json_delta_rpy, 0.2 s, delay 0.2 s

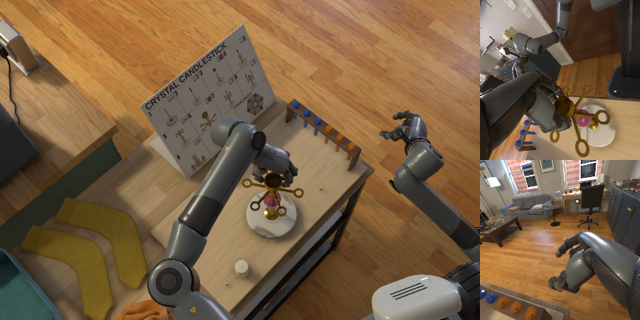R 537 -424 1015, 67 18 -72, 26 -97 0, 29, tips 17 15 124, 26 78 125, 6 43 74, -13 41 66. L 539 -37 1067, 1 0 -100, 55 83 0, 44, tips 17 -15 124, 26 -76 125, 6 -75 125, -14 -43 56. Camera 68 270 2229, 43 -20 -88, -48 -88 -4

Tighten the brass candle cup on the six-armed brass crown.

{"right": {"position": {"x": 0.0, "y": 0.1, "z": 0.0}}, "left": {"position": {"x": -0.1, "y": 0.6, "z": 0.0}, "rotation": {"roll": 0.3, "pitch": 0.7, "yaw": 20.8}, "grip": 0.52, "middle": {"middle_x": 0.0, "middle_y": -1.6, "middle_z": 0.1}, "ring": {"ring_x": -0.1, "ring_y": 0.0, "ring_z": 1.1}}}
